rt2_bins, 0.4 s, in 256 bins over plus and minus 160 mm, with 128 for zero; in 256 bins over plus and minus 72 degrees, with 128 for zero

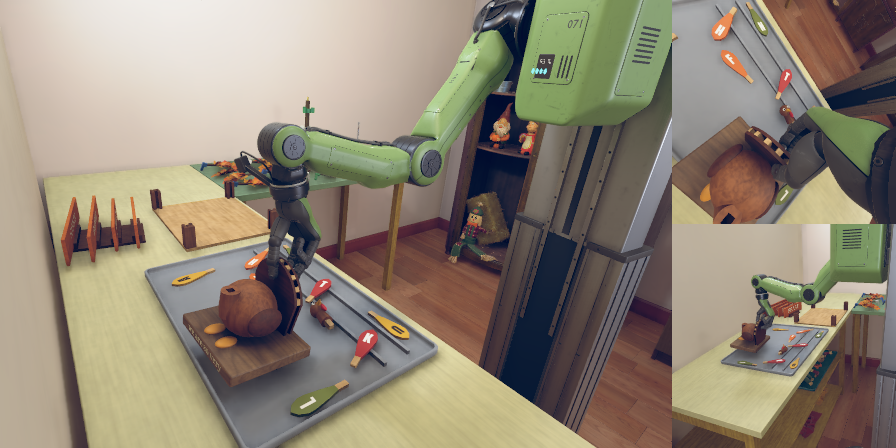R 583 -101 158, 43 34 -84, -78 -32 -53, 16, tips 17 30 123, 23 62 125, 7 60 124, -10 42 57. Base. Camera 796 454 495, -46 -81 -37, -88 47 6

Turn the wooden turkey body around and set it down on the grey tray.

0 138 95 135 126 128 166 252 127 128 128 128 128 128 128 128 128 128 129 127 128 128 128
